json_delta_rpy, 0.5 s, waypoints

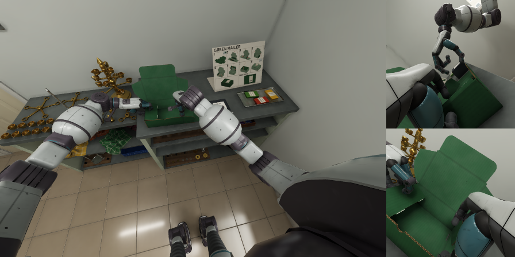R 692 -65 107, 15 6 -99, 98 10 15, 40, tips 22 16 148, 22 99 148, 9 54 93. L 758 129 64, 16 -54 -82, 15 84 -52, 19, tips 24 -31 133, 25 -85 135, 8 -54 93. Base. Camera 145 -17 694, 54 -13 -83, -24 -97 0

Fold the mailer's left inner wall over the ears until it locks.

{"right": {"position": {"x": 9.1, "y": -7.9, "z": -2.2}, "rotation": {"roll": -5.8, "pitch": -6.3, "yaw": 19.8}, "grip": 0.14, "thumb": {"thumb_x": 1.6, "thumb_y": 15.9, "thumb_z": -14.4}, "index": {"index_x": 3.5, "index_y": -15.1, "index_z": -13.1}, "middle": {"middle_x": 0.0, "middle_y": 0.0, "middle_z": 0.1}}, "left": {"position": {"x": -0.2, "y": -0.5, "z": -2.3}, "rotation": {"roll": 0.2, "pitch": -0.1, "yaw": 0.0}, "grip": 0.14, "thumb": {"thumb_x": -0.8, "thumb_y": -1.9, "thumb_z": -0.1}, "index": {"index_x": -0.1, "index_y": 1.2, "index_z": 0.0}, "middle": {"middle_x": -0.3, "middle_y": 0.0, "middle_z": 0.3}}, "base": {"forward": 0.0, "left": -0.1, "turn_left": 0.0}}
